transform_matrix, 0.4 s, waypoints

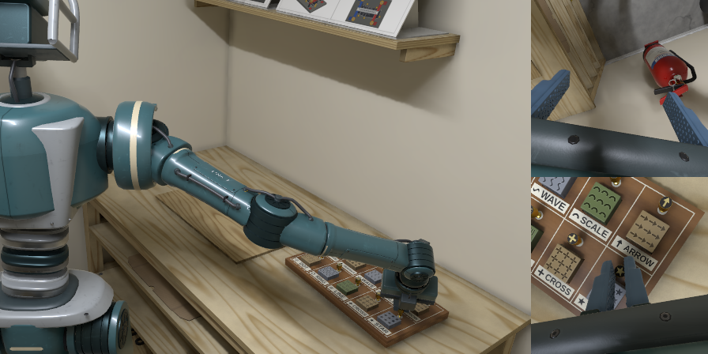R -35 -791 935, 48 -13 -87, -26 -97 0, 13. L 316 156 1373, 0 0 -100, 0 100 0, 110. Base. Camera -1032 -379 1688, 91 -8 -41, -7 -100 5
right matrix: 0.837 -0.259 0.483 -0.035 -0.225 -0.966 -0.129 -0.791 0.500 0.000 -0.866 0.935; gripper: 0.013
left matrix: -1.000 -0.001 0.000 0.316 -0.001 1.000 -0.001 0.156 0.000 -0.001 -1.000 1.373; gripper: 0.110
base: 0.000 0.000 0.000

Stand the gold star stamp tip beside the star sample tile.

right matrix: 0.837 -0.259 0.482 -0.036 -0.225 -0.966 -0.129 -0.791 0.499 0.000 -0.867 0.931; gripper: 0.008
